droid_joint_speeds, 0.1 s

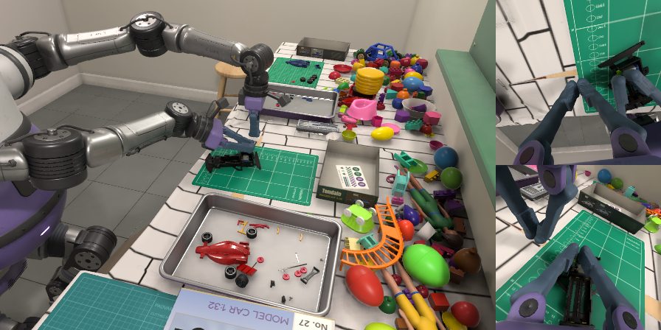R joints 86 -19 -103 51 -152 54 86, 660 203 45, 87 23 -44, 25 -97 -1, 2. L joints 101 21 -112 44 -70 85 18, 667 274 49, 0 0 -100, -3 -100 0, 0. Torso joints 30. Camera 757 -616 573, -10 81 -58, 99 13 2

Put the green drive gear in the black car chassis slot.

[-0.04, -0.02, -0.02, -0.03, -0.04, -0.02, 0.03, 1.00, 0.00, 0.00, 0.00, 0.00, 0.00, 0.00, 0.00, 1.00, 0.000]
